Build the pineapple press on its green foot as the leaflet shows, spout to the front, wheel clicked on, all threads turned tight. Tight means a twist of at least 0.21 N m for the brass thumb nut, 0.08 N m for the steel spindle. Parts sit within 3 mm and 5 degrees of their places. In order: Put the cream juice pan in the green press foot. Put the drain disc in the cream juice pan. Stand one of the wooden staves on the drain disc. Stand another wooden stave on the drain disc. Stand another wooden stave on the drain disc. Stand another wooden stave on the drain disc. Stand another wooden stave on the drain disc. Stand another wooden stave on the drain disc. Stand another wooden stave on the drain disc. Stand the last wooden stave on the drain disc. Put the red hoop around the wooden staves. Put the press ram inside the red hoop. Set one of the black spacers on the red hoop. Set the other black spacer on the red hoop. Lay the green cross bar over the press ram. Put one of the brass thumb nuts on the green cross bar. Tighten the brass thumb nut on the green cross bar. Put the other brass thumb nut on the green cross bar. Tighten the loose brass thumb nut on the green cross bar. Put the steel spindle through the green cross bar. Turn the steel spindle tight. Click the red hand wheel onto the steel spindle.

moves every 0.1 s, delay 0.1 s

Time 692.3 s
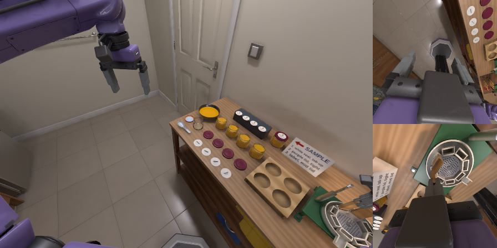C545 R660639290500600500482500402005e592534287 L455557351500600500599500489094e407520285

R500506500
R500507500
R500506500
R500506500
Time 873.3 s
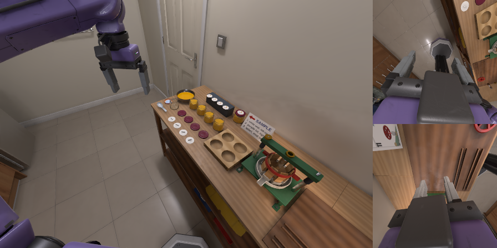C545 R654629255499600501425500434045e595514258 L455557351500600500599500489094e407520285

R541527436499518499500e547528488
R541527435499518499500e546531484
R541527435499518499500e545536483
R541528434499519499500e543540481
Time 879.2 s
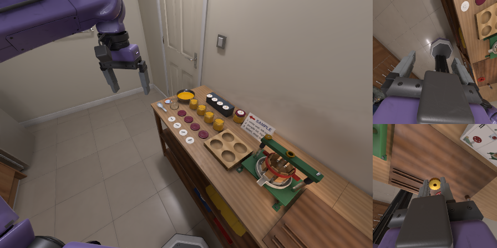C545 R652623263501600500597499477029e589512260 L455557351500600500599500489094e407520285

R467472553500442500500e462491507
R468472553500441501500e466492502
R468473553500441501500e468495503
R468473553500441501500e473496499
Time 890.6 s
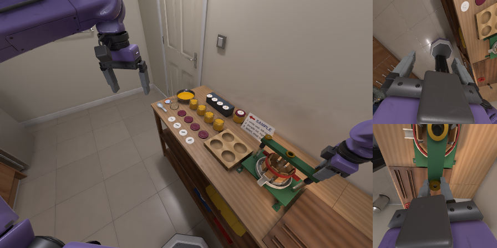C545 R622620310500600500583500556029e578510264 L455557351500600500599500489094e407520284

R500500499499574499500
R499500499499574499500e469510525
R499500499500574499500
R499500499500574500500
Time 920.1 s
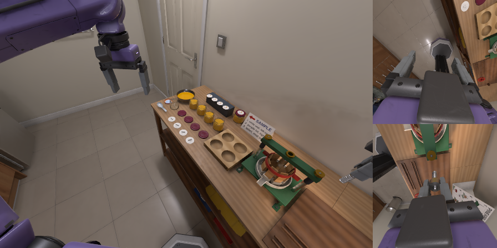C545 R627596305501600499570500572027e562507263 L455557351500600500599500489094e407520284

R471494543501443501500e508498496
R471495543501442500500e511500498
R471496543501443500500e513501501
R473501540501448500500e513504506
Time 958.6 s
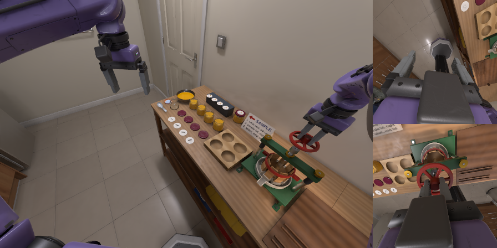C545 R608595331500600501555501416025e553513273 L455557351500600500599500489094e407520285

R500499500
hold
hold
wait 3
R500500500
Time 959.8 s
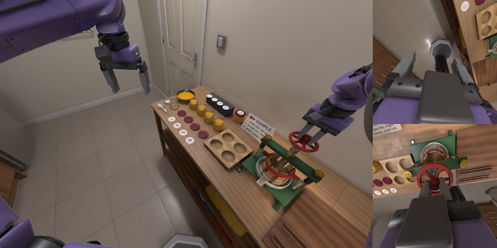C545 R608596332500600500555500416025e553514274 L455557351500600500599500489094e407520284

R500506500
R500505500
R500506499
R500506499
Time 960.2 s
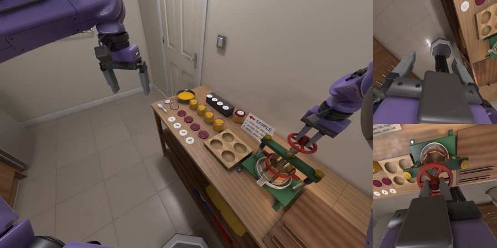C545 R608599332500600500555500416025e553514275 L455557351500600500599500489094e407520285

R500506499
R500506500
R500506500
R500506500
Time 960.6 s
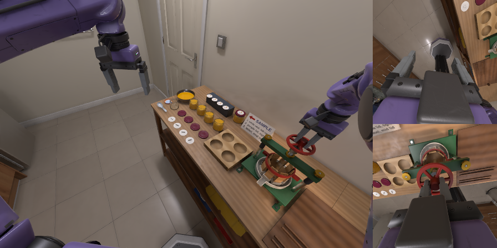C545 R608601332500600500555500416025e554515275 L455557351500600500599500489094e407520285

R500506500
R500506500
R500505500
R500505500
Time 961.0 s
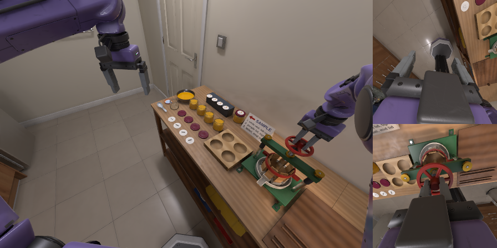C545 R608603332500600500555500416025e554515276 L455557351500600500599500489094e407520285

R500505500
R500506499
R500505500
hold
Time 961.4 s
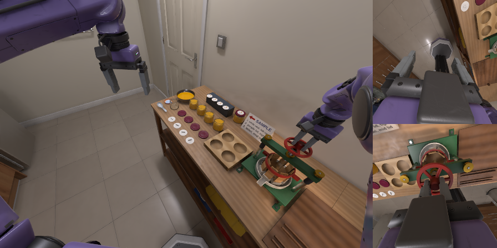C545 R608605332500600500555500416025e554516277 L455557351500600500599500489094e407520285

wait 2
R500500499
R500502499
R500504500
R500506500
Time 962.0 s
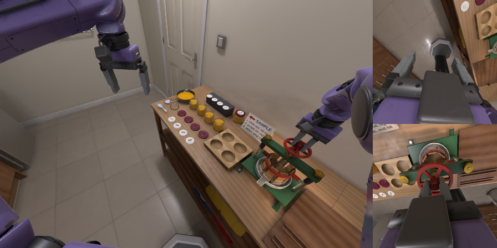C545 R608606332500600500555500416025e554516277 L455557351500600500599500489094e407520285

R500509500
R500511500
R500514500
R500516500
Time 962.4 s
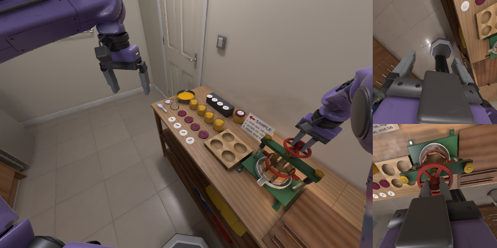C545 R609606332501600501555500416025e555516278 L455557352500600500599500489094e408520285

R502501502500500500500
R501500501499500501500
hold
hold
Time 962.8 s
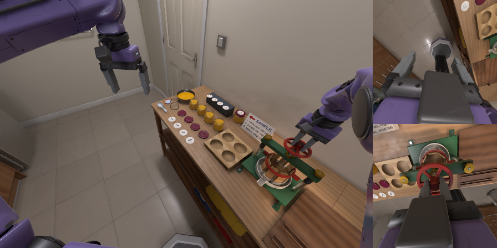C545 R608606332500600500555500416025e555516277 L455557351500600500599500489094e407520285

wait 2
R500501500
R500503500
R500505499
R500508499
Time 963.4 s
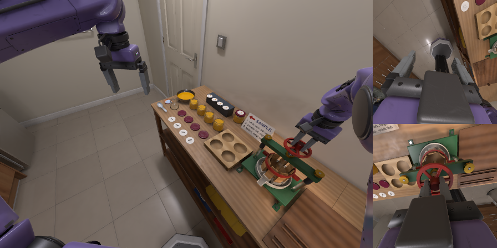C545 R608606332501600501555500416025e555516277 L455557351500600500599500489094e407520285

R500510500499500501500
R500512500
R500515500
R500517500
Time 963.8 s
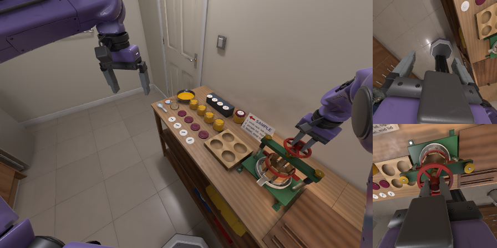C545 R609606332501600501555500416025e555516278 L455557352500600500599500489094e408520285

R500520500
R500521500
R503502503500500500500
hold
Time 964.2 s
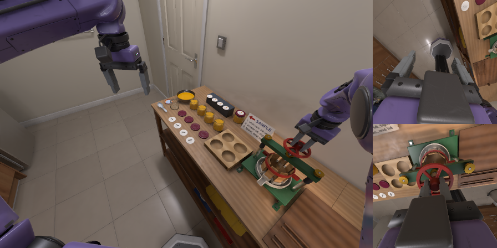C545 R609607333501600501555500416025e556516279 L455557352500600500599500489094e408520286

hold
hold
hold
hold
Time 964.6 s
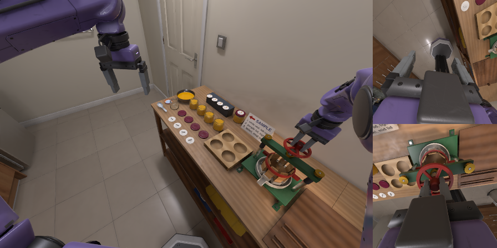C545 R609607332501600501555500416025e556516278 L455557351500600500599500489094e408520285

R502500502
R502499502
R502498502
hold
hold
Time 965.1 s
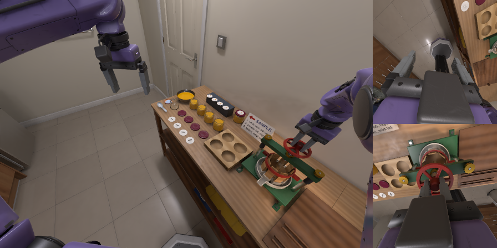C545 R608607332501600501555500416025e555516277 L455557351500600500599500489094e407520285

R501500500500500500500
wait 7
R500500500500500500512
hold
hold
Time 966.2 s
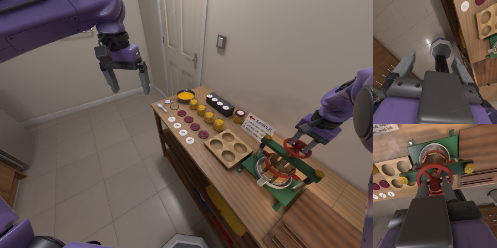C545 R608607332501600501555500416037e555516277 L455557351500600500599500489094e407520285

hold
R500499500
R501491501
R503481501
R506466499
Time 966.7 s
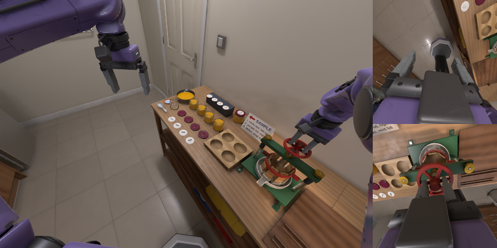C545 R608606332501600501555500416037e555516277 L455557351500600500599500489094e407520285

R509457492500500500540
R520460480500500500540
R532472466500500500540
R544485456500500500521e517490484
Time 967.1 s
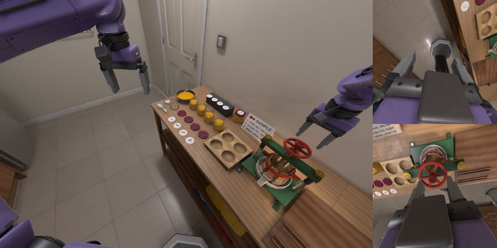C545 R611593330501600501555500416073e556512271 L455557351500600500599500489094e407520284

R550493451e520491486
R548497453
R541499459
R529499470
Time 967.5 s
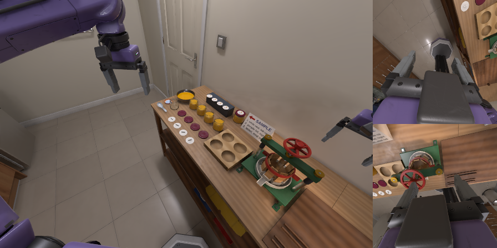C545 R627589314501600501555501416094e562508266 L455557351500600500599500489094e407520285

R519499480
R509499490
R504500496
hold
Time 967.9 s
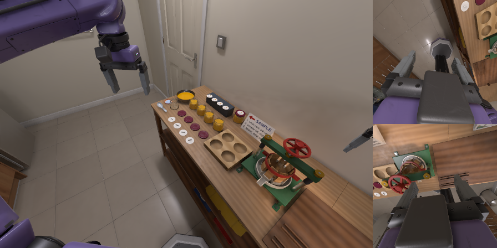C545 R635589305501600501555501416094e567507263 L455558351500600500599500489094e407520285

hold
hold
hold
hold
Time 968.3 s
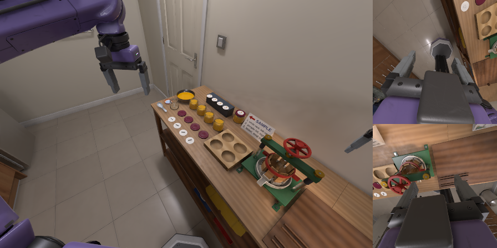C545 R636589305501600501555500416094e567507263 L455558351500600500599500489094e407520285

hold
hold
hold
hold
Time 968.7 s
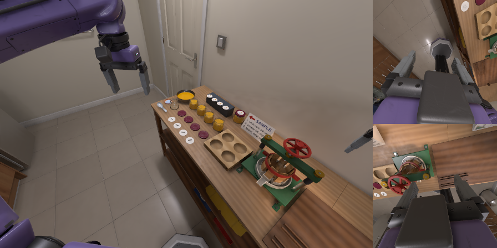C545 R636589305501600501555500416094e567507263 L455558351500600500599500489094e407520285

done
